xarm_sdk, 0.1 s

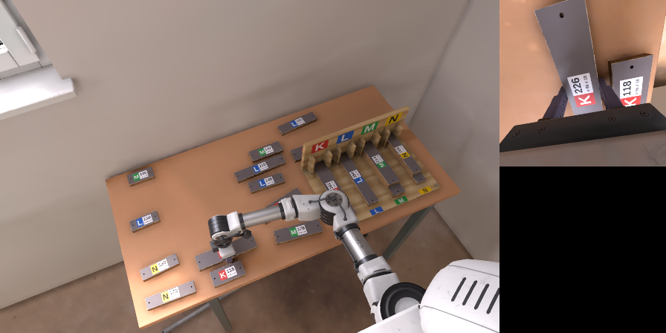R 688 321 12, 0 0 -100, -100 0 0, 56. Base. Camera 200 362 1322, 51 -17 -84, -38 -93 -5
arm.set_servo_cartesian([687.8, 321.2, 12.2, -180.0, 0.2, -89.8])
arm.set_gripper_position(429)
base.move(0.0, 0.0, 0.0)

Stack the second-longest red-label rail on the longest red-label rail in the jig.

arm.set_servo_cartesian([687.7, 321.1, 12.4, -180.0, 0.2, -89.8])
arm.set_gripper_position(351)
base.move(0.0, 0.1, 0.0)
